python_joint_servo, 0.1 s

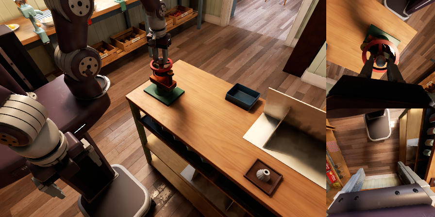R joints -38 5 17 124 0 34 38, 285 -9 265, 0 0 -100, 0 100 0, 94. L joints 91 17 26 105 0 31 16, 55 547 213, 0 1 -100, -96 -28 0, 38. Torso joints 859. Base. Camera 579 22 693, -48 46 -75, 75 66 -7
right.servo_j([-0.668, 0.094, 0.297, 2.158, 0.001, 0.594, 0.668])
right.gripper.move(0.094)
left.servo_j([1.582, 0.292, 0.455, 1.829, -0.007, 0.549, 0.281])
left.gripper.move(0.038)
torso.move(0.859)
base.move(0.000, 0.000, 0.000)

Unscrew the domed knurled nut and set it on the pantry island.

left.servo_j([1.580, 0.289, 0.458, 1.832, -0.010, 0.548, -0.221])
